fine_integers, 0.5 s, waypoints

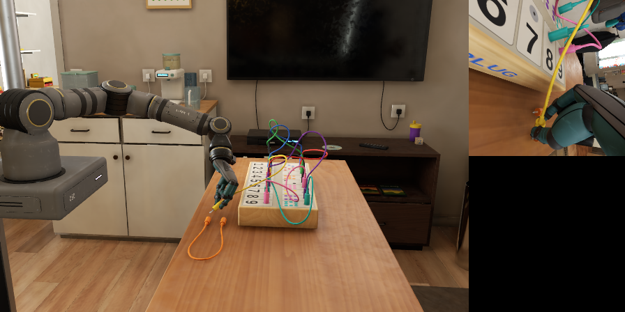R 511 104 38, -35 -31 -88, 67 -74 0, 2, tips 15 29 104, 16 48 106, 6 38 53. Base. Camera 664 -977 465, -10 96 -26, 99 10 0
51077,10374,3781,26973,10444,-6677,200,1514,2852,10420,1559,4817,10555,573,3807,5269,0,0,0

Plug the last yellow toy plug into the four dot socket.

52071,10477,8781,26903,10608,-6571,0,1717,4446,9817,1658,3114,9854,573,3809,5259,1,-23,1
